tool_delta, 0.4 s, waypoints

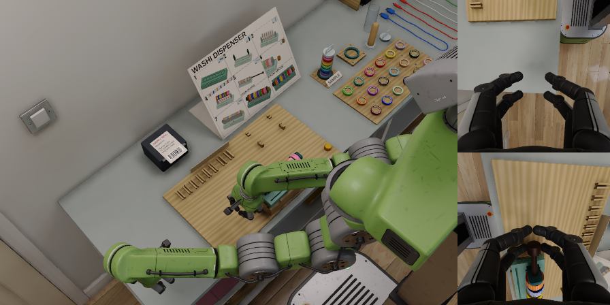R -20 1358 661, -14 98 15, -68 -21 70, 0, tips 18 -9 143, 18 7 142, -18 18 147, -18 -19 146. L -253 1287 433, 12 97 23, 68 9 -73, 35, tips 18 25 146, 18 -26 146, -18 -27 147, -18 26 146. Base. Camera 1462, -4 84 54, 100 5 0

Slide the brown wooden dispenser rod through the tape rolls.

R464500500500500500516t500493503i500510505m500496499r500505500 L500500500500500500501t500500500i500499500m500499500r500500500 B500500500
